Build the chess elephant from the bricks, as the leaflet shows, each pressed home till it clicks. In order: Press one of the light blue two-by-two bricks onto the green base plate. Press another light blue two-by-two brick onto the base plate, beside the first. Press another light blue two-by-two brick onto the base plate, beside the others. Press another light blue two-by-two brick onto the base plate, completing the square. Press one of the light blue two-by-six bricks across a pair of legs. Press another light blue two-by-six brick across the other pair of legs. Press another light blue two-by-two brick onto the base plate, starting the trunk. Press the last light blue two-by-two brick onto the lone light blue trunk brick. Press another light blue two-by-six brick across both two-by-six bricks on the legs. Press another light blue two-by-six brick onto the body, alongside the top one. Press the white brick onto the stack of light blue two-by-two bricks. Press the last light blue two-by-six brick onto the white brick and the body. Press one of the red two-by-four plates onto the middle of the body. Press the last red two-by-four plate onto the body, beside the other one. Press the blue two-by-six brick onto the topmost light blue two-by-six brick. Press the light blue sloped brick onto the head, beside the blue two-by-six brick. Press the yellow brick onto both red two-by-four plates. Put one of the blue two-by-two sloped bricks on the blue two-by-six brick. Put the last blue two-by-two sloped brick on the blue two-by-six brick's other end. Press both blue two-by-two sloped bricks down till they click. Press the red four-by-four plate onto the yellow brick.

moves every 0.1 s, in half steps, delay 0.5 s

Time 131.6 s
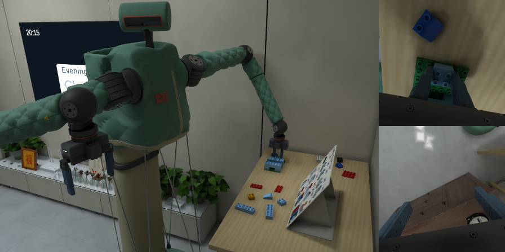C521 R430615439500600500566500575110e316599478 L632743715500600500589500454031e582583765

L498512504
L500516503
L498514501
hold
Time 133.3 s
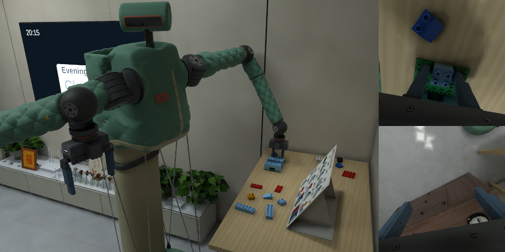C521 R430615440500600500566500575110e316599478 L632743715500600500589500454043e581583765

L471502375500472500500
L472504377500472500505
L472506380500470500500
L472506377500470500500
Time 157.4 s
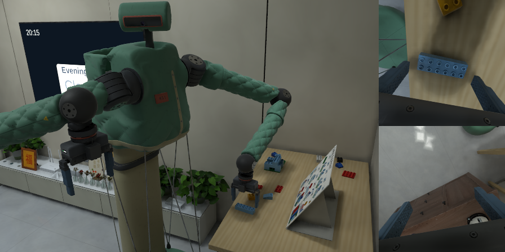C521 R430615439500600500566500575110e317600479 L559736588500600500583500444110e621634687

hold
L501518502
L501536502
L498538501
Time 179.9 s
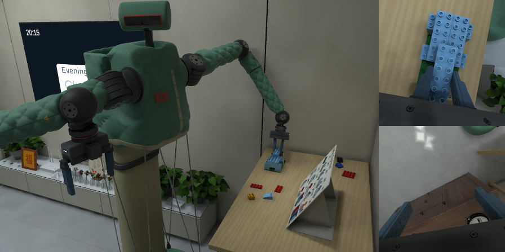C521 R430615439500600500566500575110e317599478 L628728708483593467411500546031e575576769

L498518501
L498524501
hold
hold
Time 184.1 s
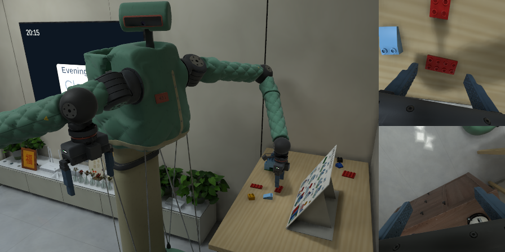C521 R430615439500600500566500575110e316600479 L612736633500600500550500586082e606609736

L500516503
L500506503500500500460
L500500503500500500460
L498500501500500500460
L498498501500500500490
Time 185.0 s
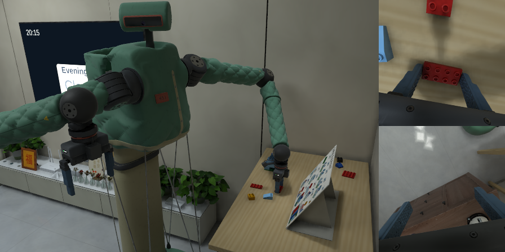C521 R430615439500600500566500575110e316600479 L612746633500600500550500586063e607615732

L509440582498560501500
L513448604501574502500
L514458609500582500500
L514462609500586500500
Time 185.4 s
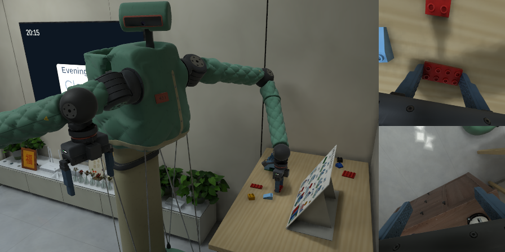C521 R430615439500600500566500575110e316600479 L612743634500600501554500584063e606611736

L514464609500588500500
L514466609500588500500
L514468609500584500500e446446550
L512474605502572499500
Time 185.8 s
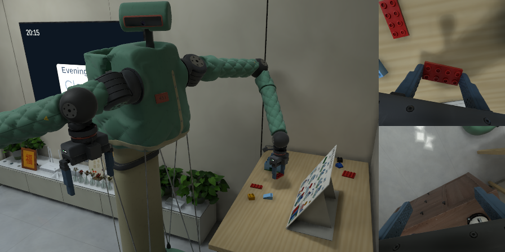C521 R430615440500600500566500575110e316600479 L615731651500600500586500552063e596596750

L512482593502558499500
L507502571500538500500
L506518546500522500500
L502524522
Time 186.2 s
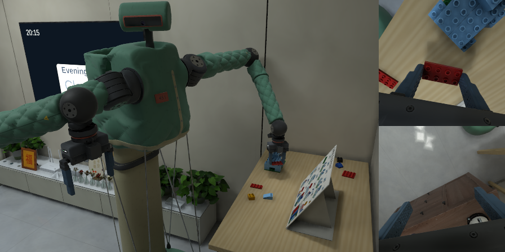C521 R430615439500600500566500575110e317600478 L618724674500600500600500491063e584582763

L501520507
L498514501
L498510501
hold
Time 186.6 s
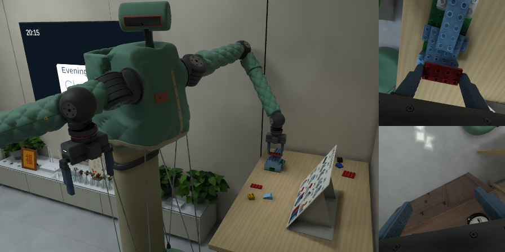C521 R430615440500600500566500575110e317600478 L620723691500600499590500456063e578577767

L496502501500502500500
hold
hold
hold
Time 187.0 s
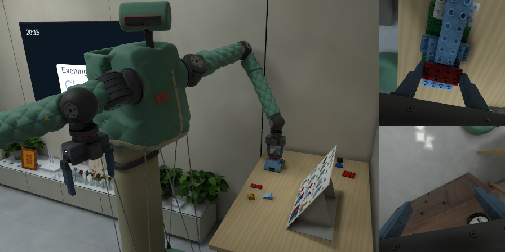C521 R430615439500600500566500575110e317600478 L620727693500600500589500454063e580578766

hold
hold
L500496500
hold
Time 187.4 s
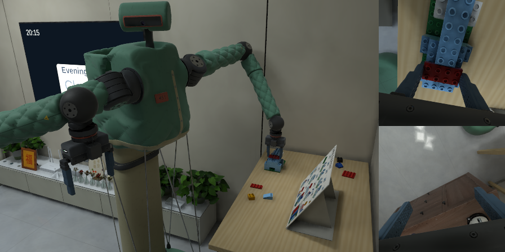C521 R430615439500600500566500575110e317600478 L620728693500600500588500453063e580578766

L497496500
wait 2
L499502506500498500500
L501506507
L499506506
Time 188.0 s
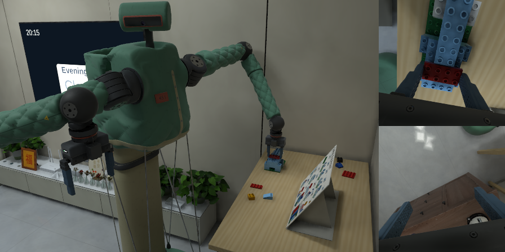C521 R430615439500600500566500575110e317600478 L620728693500600500588500453063e580578766

L500506503
L499502498
hold
L500500500
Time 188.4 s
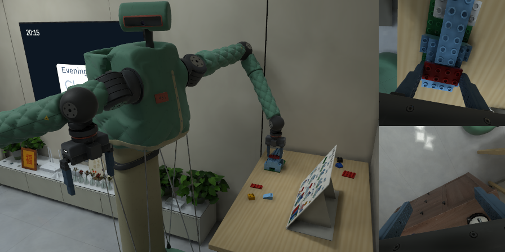C521 R430615439500600500566500575110e317600478 L620729693500600500589500454063e580579766

L502500503
L501500504
L497502505
L497506502
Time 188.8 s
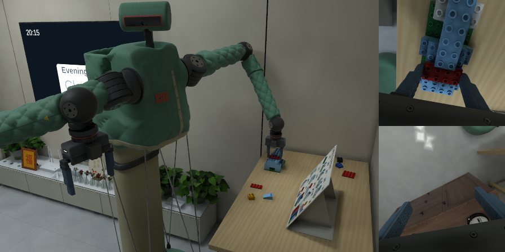C521 R430615439500600500566500575110e317600478 L620730693500600500589500454063e581579765

L498510501
L498516501
L498522501
L498524501
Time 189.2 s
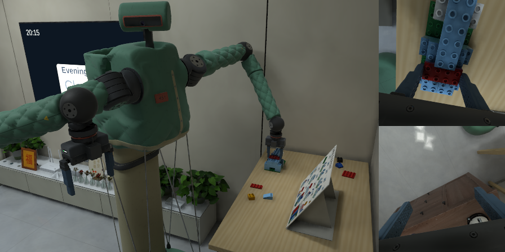C521 R430615439500600500566500575110e317600478 L620730694500600500589500454063e581579765

hold
hold
L498508501
L498500501500500500511
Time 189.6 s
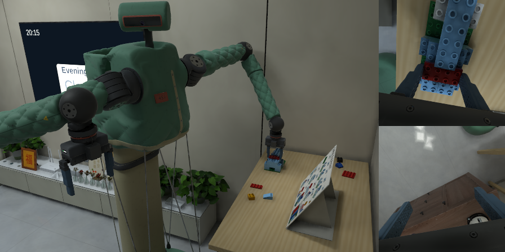C521 R429615439500600500566500575110e317599478 L620730694500600500589500454063e581579765

L498498501
hold
hold
L496492498
L492470493
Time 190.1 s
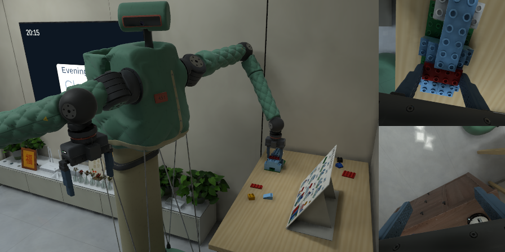C521 R430615439500600500566500575110e317599478 L620730694500600500589500454063e581579765

L486452483
L465460456
L446482425498498501505
L434502407
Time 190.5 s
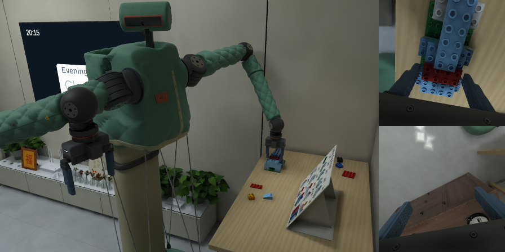C521 R430615440500600500566500575110e317600478 L620731694500600500589500454074e581579765

L433514405500498500508
L431522406
L431522409500498500500
L429524406
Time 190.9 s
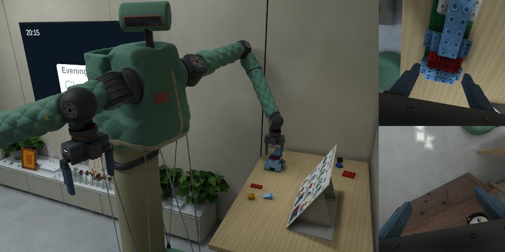C521 R430615440500600500566500575110e317600478 L615724687500600500589500454074e580578765

L433524408500498500500
L440524417e550566440
L446524428
L460524443
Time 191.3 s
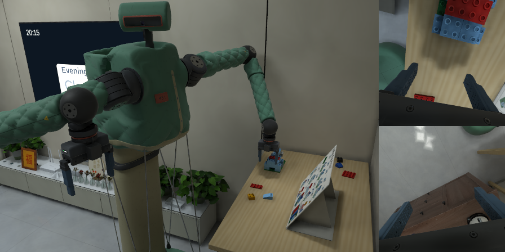C521 R430615439500600500566500575110e317600478 L602727667500600500589500455082e589589758

L472524464500498500500
L485516484
hold
L498498501
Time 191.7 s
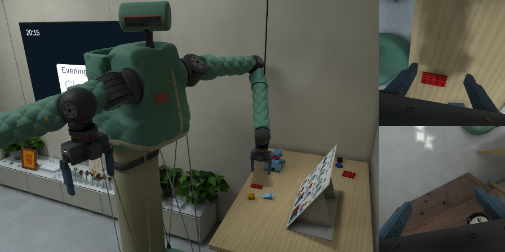C521 R430615439500600500566500575110e317600478 L588732648500600500590500456082e599602746

hold
L500502500
L500524500
L500544500
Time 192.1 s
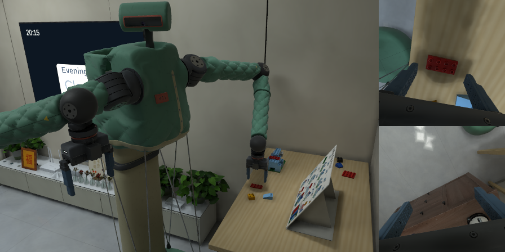C521 R430615439500600500566500575110e317600478 L583737641500600501590500457082e602608741

L500544503
L501532504
L498516501
L498508501498498501460
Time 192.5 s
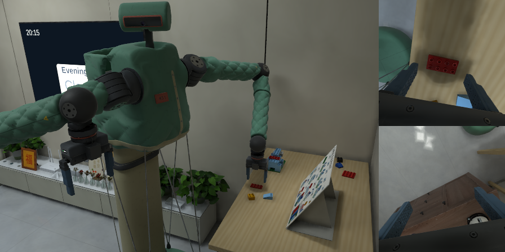C521 R430615439500600500566500575110e317600478 L583737641500600500590500457082e603609740

L500502503500498500460
L500498503500500500460
L498498501500500500460
L501494504500500500490
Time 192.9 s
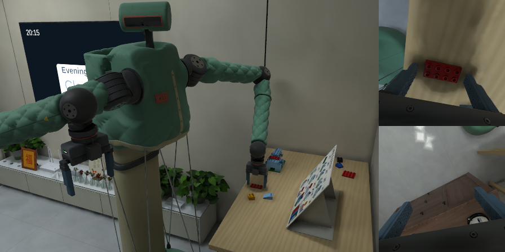C521 R430615439500600500566500575110e317600478 L583746641500600500590500457082e604613738

L506472511500500500490
L516446523500502500490
L535432551
L553434578
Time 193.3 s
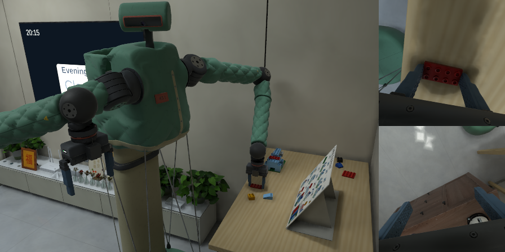C521 R430615439500600500566500575110e317600478 L583746641500600500591500458063e604613738

L565444592500502500500
L569452594
L572456598500504500500
L572460598
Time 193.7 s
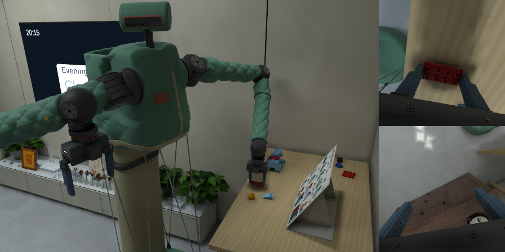C521 R430615439500600500566500575110e317600478 L586739644500600500590500457063e600605745

L567466592
L558478584500502500500e459462535
L545498564
L532514544
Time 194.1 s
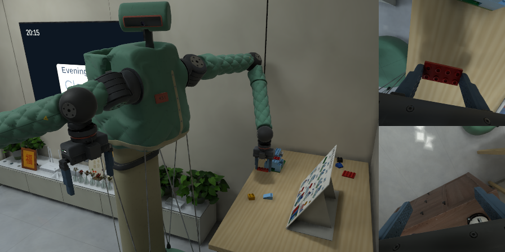C521 R430615440500600500566500575110e317600478 L599728663500600500590500456063e589588759

L515522522
L505520509
L498516501
L497510500
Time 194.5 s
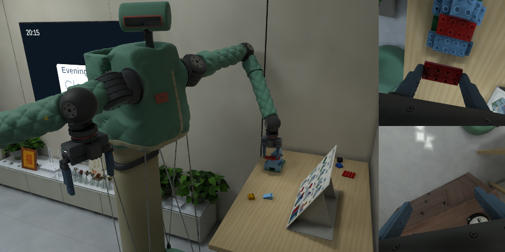C521 R430615439500600500566500575110e317600478 L613722682500600500589500454063e580579766

L497506500
hold
L498500501
hold
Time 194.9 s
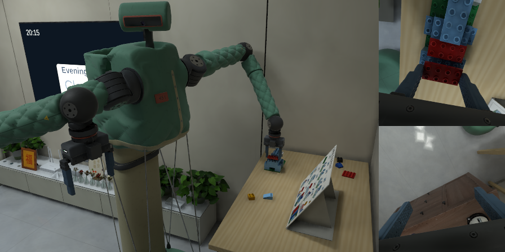C521 R430615439500600500566500575110e317600478 L616726686500600500589501454063e581580765

hold
hold
L501500504
L502504509
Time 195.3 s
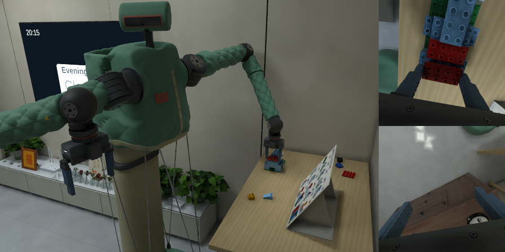C521 R430615440500600500566500575110e317600478 L616728686500600500589500454063e582581764

L501506507
L498506501
hold
L499500498
L500500500
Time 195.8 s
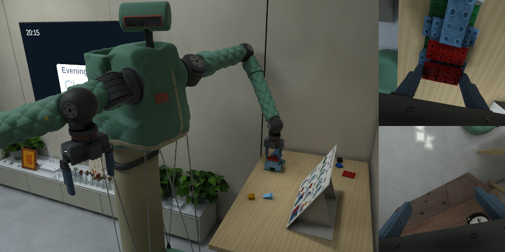C521 R430615439500600500566500575110e317600478 L617729686500600500589500454063e582581764

L501500502
L499500506
L497500505
L497504502
L497510500
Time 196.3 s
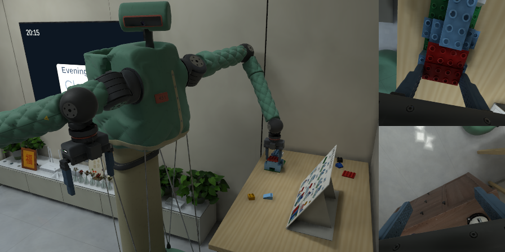C521 R430615439500600500566500575110e317600478 L617730686500600500589500454063e583581764

L497516500
L497522500
L498522501
hold
hold
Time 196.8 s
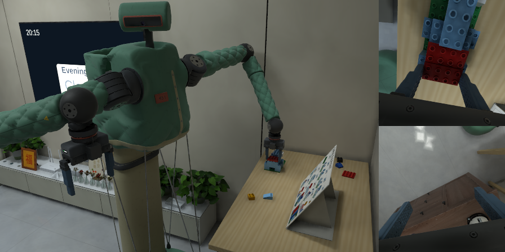C521 R430615439500600500566500575110e317600478 L617730687500600500589500454063e583581764

hold
L498508501
L498500501498500501511
L498498501
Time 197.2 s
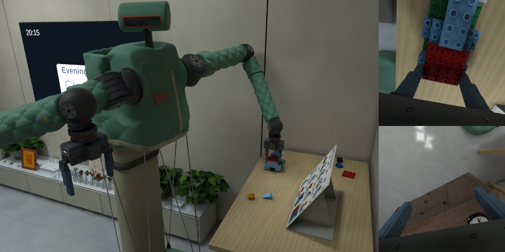C521 R430615439500600500566500575110e317599478 L617730687500600501589500454063e583582763

hold
hold
L497490500
L500466500500498500500
L510440500500496500497
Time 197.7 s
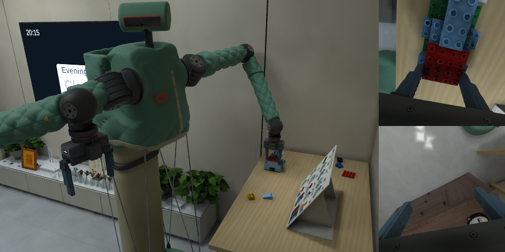C521 R430615439500600500566500575110e317600478 L617731687500600500589500454074e583582764

L543432499500492500500
L577444498500488500500
L606474496500486500500
L616506493500486500500
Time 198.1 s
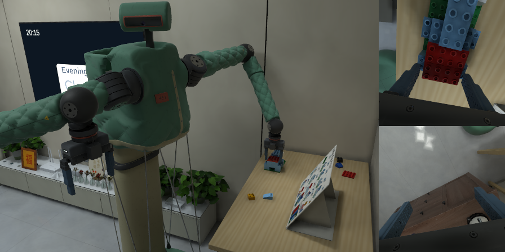C521 R430615439500600500566500575110e317600478 L617728687500600500589500454074e582580764

L622524493499484498500
L620530494500482497479
L616530495500482497500
L617530494502482499500
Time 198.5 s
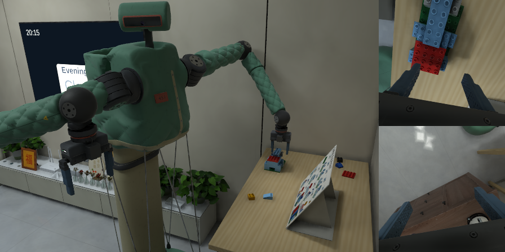C521 R429615439500600500566500575110e317600478 L631717686499600500592501461074e581579765

L616530495502482499500
L617532494500484497500
L609532496500486497500e552550434
L594530497500490497500
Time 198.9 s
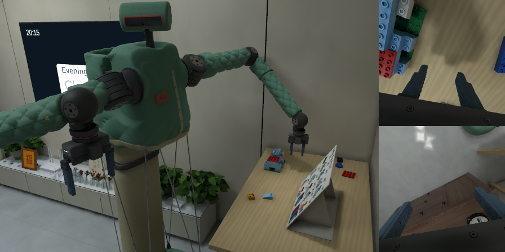C521 R430615439500600500566500575110e317600478 L657724684499600500596500473050e591589756

L572526497500494497500
L546526500502496499500
L521514501
hold
